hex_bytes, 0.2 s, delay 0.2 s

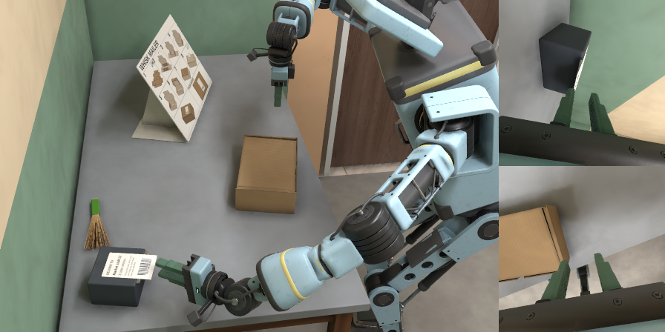R 109 880 1522, 0 100 -1, 4 1 100, 40. L -173 970 897, -89 9 45, -10 -99 1, 24. Base. Camera 1062, 1 60 80, 100 -2 0

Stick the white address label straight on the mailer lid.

800800800800800800A358017FC87C7F57FA7FFC82800800800
